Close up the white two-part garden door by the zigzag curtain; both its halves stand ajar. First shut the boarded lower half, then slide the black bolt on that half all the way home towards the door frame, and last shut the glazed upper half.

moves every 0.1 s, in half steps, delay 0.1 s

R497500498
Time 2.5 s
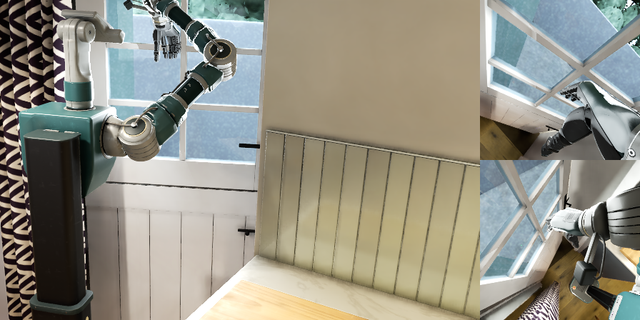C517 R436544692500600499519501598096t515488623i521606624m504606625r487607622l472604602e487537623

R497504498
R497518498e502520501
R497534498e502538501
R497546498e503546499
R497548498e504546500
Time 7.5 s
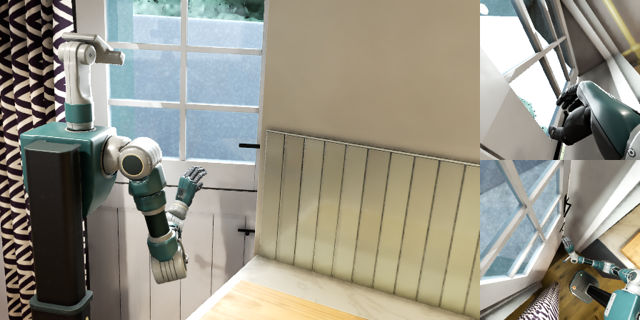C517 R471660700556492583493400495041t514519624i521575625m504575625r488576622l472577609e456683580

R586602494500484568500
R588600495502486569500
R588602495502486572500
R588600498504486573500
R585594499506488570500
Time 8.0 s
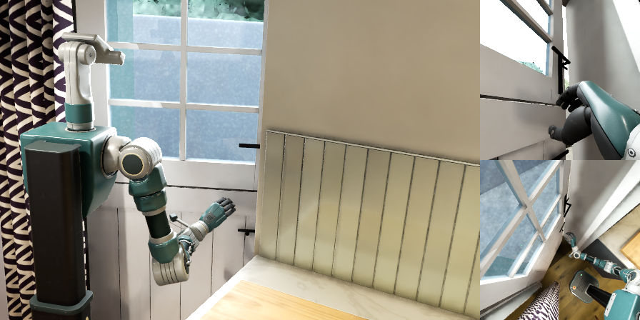C517 R495690699538523590557418497041t514519624i521575625m504575625r488576622l472577609e458683577

R580584500507490565500
R566572501505492557500
R553556502502492546500
R537540502501494533500
R523526500501496522500
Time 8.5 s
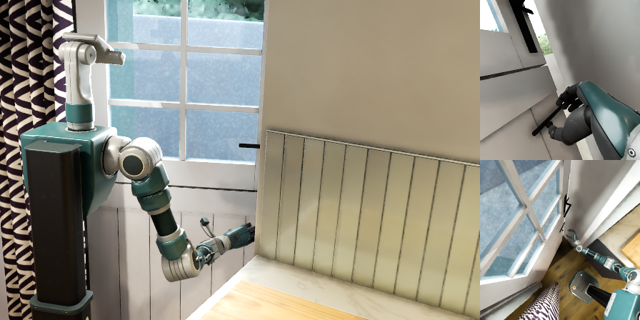C517 R513710699514533593591458501041t514519624i521575625m504575625r488576622l472577609e465680579

R510512499500498512500
R501502498
R497498498
hold
hold
hold
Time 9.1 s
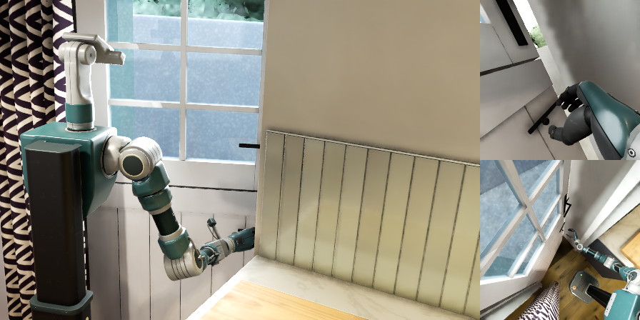C517 R515713699511534594594465502041t514519624i521575625m504575625r488576622l472577609e467680580

hold
R497496498
hold
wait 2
R501506510500498500500
R504512524500496500500
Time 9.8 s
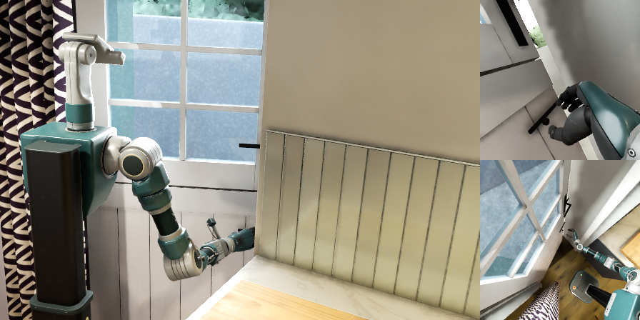C517 R515713699511534594594465502041t514519624i521575625m504575625r488576622l472577609e467680580

R506518539500494500500
R508520545500492500500
R508520545500492500500
R504518543t501503500i500498500m500498500r500497500l500498500
R501514536500498500500t501505500i500496500m500496500r500495500l500495500
